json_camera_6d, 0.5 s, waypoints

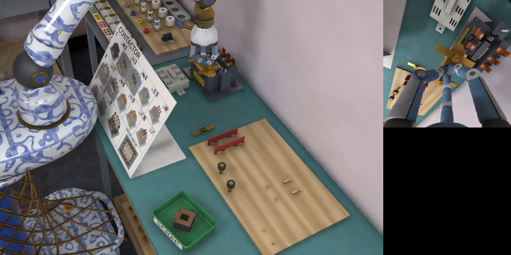R 40 -224 1570, 0 68 73, 87 -36 34, 1, tips 0 -6 145, 8 4 146, -9 4 146. Base. Camera 2006, 4 -68 -73
{"arm": {"position": [0.040, -0.224, 1.570], "rotation": [-0.494, -0.639, 0.590, 0.870, -0.362, 0.335], "gripper": 0.001, "thumb": [0.000, -0.006, 0.145], "index": [0.008, 0.004, 0.146], "middle": [-0.009, 0.004, 0.146]}, "base": [0.000, 0.000, 0.000]}

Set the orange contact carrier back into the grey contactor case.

{"arm": {"position": [0.082, -0.272, 1.657], "rotation": [-0.493, -0.639, 0.590, 0.870, -0.369, 0.328], "gripper": 0.000, "thumb": [0.000, 0.003, 0.140], "index": [-0.008, -0.003, 0.135], "middle": [0.008, -0.003, 0.136]}, "base": [0.000, 0.000, 0.000]}
